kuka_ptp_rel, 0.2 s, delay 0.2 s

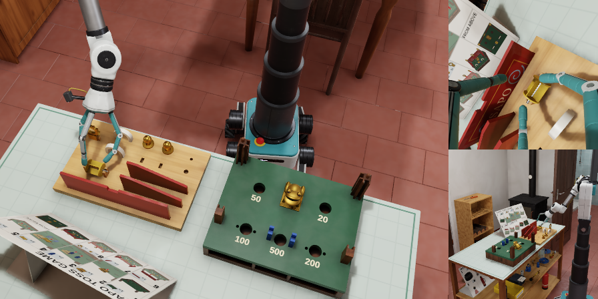R joints 63 82 -121 96 -17 -24 -58, 499 -560 104, 63 -16 -76, -74 19 -65, 63, tips 0 -38 200, 33 18 199, -33 18 200. Torso joints 536. Base. Camera 1144 -161 1241, -53 -2 -85, -7 100 2

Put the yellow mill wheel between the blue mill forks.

PTP_REL {A1 -1.02, A2 -1.10, A3 0.57, A4 -1.68, A5 -1.23, A6 0.45, A7 1.73}
GRIP(48.8)
SET_thumb({thumb_x 0.0, thumb_y 2.9, thumb_z 0.0})
SET_index({index_x -2.2, index_y -0.9, index_z 0.0})
SET_middle({middle_x 2.5, middle_y -1.9, middle_z 0.1})
